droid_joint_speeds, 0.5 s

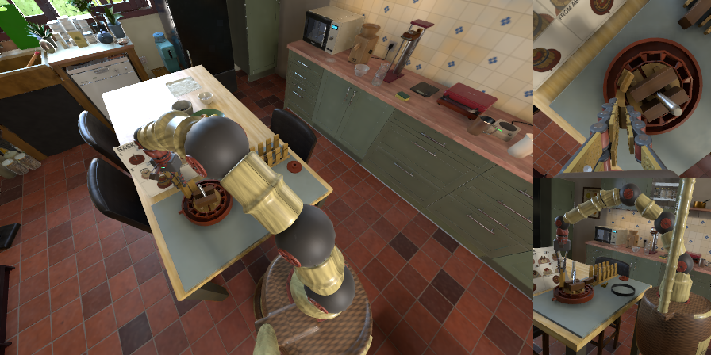R joints -34 29 20 73 0 58 60, 598 387 206, 0 -1 -100, -43 -90 1, 9. Torso joints 356. Base. Camera 48 174 910, 53 -19 -82, -33 -94 1

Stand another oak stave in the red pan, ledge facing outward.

[0.00, 0.03, 0.01, 0.00, 0.00, -0.03, 0.02, 1.00, 0.000, 0.000, 0.000, 0.000]
